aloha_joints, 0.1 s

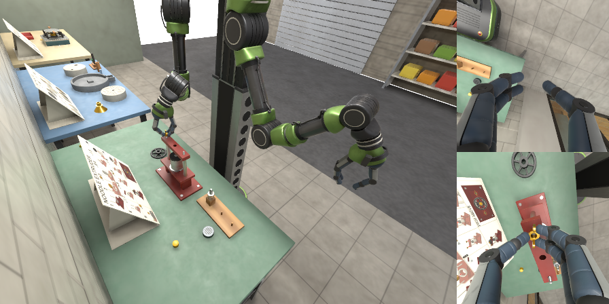R joints -56 -2 126 -38 -103 -128, 336 42 260, 0 0 -100, -98 21 0, 7, tips 0 -13 145, 12 13 146, -12 9 146. L joints 88 25 113 -11 -99 -168, 83 743 381, 0 0 -100, -26 97 0, 30, tips 0 24 146, 12 -23 147, -12 -23 147. Torso joints 717. Base. Camera 693 789 856, -55 -52 -65, -74 67 9
[1.528, 0.440, 1.970, -0.193, -1.727, -2.934, 0.24, 0.000, 0.024, 0.146, 0.012, -0.023, 0.147, -0.012, -0.023, 0.147, -0.975, -0.027, 2.195, -0.655, -1.804, -2.232, 0.06, 0.000, -0.013, 0.145, 0.012, 0.013, 0.146, -0.012, 0.009, 0.146, 0.717, 0.000, 0.000, 0.000]

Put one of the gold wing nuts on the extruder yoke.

[1.528, 0.440, 1.970, -0.193, -1.727, -2.934, 0.24, 0.000, 0.025, 0.146, 0.012, -0.023, 0.146, -0.012, -0.023, 0.146, -0.975, -0.031, 2.188, -0.653, -1.795, -2.226, 0.00, 0.000, -0.005, 0.142, 0.012, 0.005, 0.143, -0.012, 0.003, 0.144, 0.717, 0.000, 0.000, 0.000]
